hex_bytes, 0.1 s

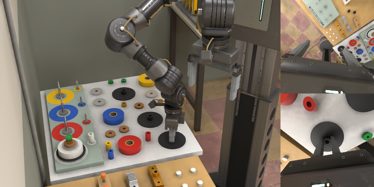R 100 1022 1256, -1 100 0, 18 0 98, 23. L 173 573 903, 0 100 0, -80 0 60, 110. Base. Camera 1041, -1 54 84, 100 3 0

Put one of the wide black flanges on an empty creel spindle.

8017FF7C07FD8007D6DDD800800800800800800000800800800
